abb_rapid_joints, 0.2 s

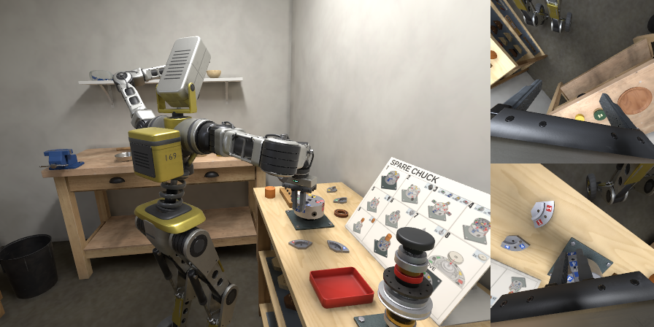R joints 85 114 -98 135 82 -80 21, 216 -418 93, 0 0 -100, -1 100 0, 17. L joints -3 131 30 102 136 -101 29, 331 316 410, 0 0 -100, 0 100 0, 110. Torso joints 435. Base. Camera -552 -799 509, 74 60 -28, 62 -78 -3
T_ROB_R: MoveAbsJ [85.5,114.4,-98.2,135.2,82.3,-80.1,20.8], vmax, fine, tool0;
T_ROB_R: g_MoveTo 17.1;
T_ROB_L: MoveAbsJ [-3.4,131.2,30.2,101.5,136.3,-100.8,29.0], vmax, fine, tool0;
T_ROB_L: g_MoveTo 110.0;
Set_torso [434.8];
Set_base [0.0,0.0,0.0];

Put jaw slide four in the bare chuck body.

T_ROB_R: MoveAbsJ [85.5,113.1,-98.0,134.3,82.4,-80.1,21.1], vmax, fine, tool0;
T_ROB_R: g_MoveTo 0.0;
